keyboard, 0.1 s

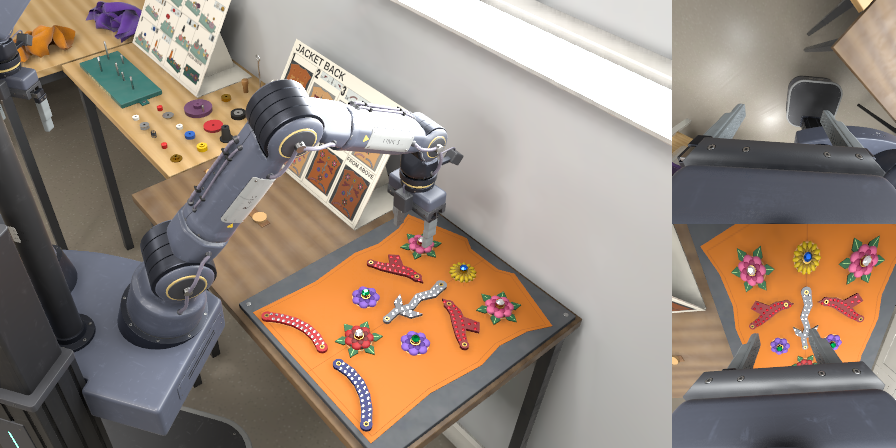R 152 924 990, 1 100 0, 63 0 -78, 70. L -667 827 1230, 0 100 0, 96 0 -29, 110. Base. Camera 1086, 0 68 74, 100 0 0

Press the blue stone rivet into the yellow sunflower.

R> a1 r1
